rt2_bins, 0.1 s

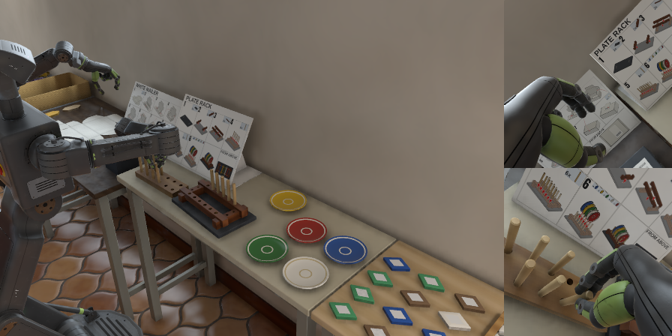R 473 -6 105, -1 1 -100, 100 -7 -1, 3, tips 15 35 124, 24 52 125, 6 55 125, -10 40 62, -21 39 56. L 480 291 346, 17 -5 -98, -95 25 -18, 44, tips 15 -17 124, 24 -76 126, 6 -76 125, -10 -40 66, -22 -39 59. Base. Camera -357 -1463 998, 59 64 -49, 72 -69 -3

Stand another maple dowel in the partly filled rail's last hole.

0 129 124 139 128 128 128 255 128 128 128 128 128 128 128 128 128 128 128 127 128 128 127 128 128 128 128 128 128 138 128 128 128 128 128 128 128 128 128 128 128 128 128 128 128 128 128 128
